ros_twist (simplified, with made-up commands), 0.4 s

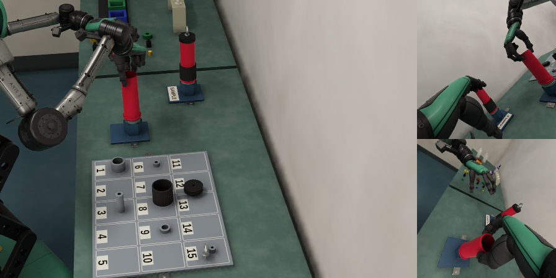R 448 -215 189, 2 -1 -100, 81 59 1, 39, tips 15 18 124, 23 71 125, 6 74 125, -10 43 56, -22 41 51. L 570 -13 156, 27 -66 -70, -26 65 -71, 96, tips 15 12 123, 21 -106 124, 4 -106 125, -12 -107 122, -28 -104 102. Base. Camera -525 -1660 1184, 54 61 -58, 75 -67 0

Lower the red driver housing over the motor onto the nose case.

right_twist: {linear: {x: 0.001, y: 0.000, z: -0.005}, angular: {x: 0.00, y: 0.00, z: 0.00}}
right_gripper: {position: 0.024}
right_thumb: {thumb_x: 0.000, thumb_y: 0.000, thumb_z: 0.000}
right_index: {index_x: 0.000, index_y: 0.000, index_z: 0.000}
right_middle: {middle_x: 0.000, middle_y: 0.000, middle_z: 0.000}
right_ring: {ring_x: 0.000, ring_y: 0.000, ring_z: 0.000}
right_little: {little_x: 0.000, little_y: 0.000, little_z: 0.000}
left_twist: {linear: {x: 0.000, y: 0.000, z: 0.000}, angular: {x: 0.00, y: 0.00, z: 0.00}}
left_gripper: {position: 0.096}
left_thumb: {thumb_x: 0.000, thumb_y: 0.000, thumb_z: 0.000}
left_index: {index_x: 0.000, index_y: 0.000, index_z: 0.000}
left_middle: {middle_x: 0.000, middle_y: 0.000, middle_z: 0.000}
left_ring: {ring_x: 0.000, ring_y: 0.000, ring_z: 0.000}
left_little: {little_x: 0.000, little_y: 0.000, little_z: 0.000}
cmd_vel: {linear: {x: 0.000, y: 0.000}, angular: {z: 0.000}}
